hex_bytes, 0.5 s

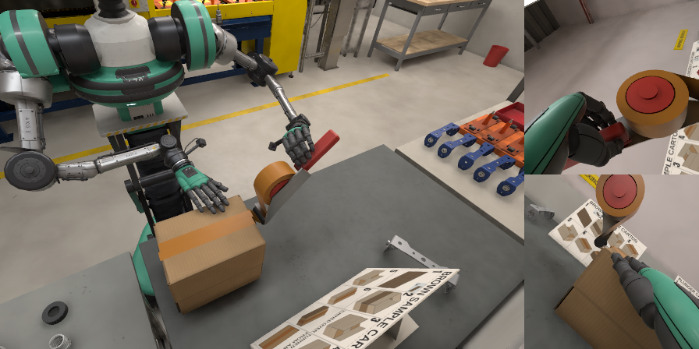R -117 670 532, 33 87 -37, 59 -50 -63, 30, tips 55 104 74, 27 144 97, 4 153 102, -18 145 97, -40 123 85. L 137 473 523, 31 18 -93, 58 74 33, 16, tips 17 -35 124, 21 -67 125, 4 -67 125, -12 -67 121, -27 -67 109. Base. Camera 796, 5 70 71, 100 -7 0

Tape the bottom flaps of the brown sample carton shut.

800800800800800800D888008008008068067F38008008008008008008008008008B177481F9027DE6AAFB1800800800800800800800800800800800800800800800800800800
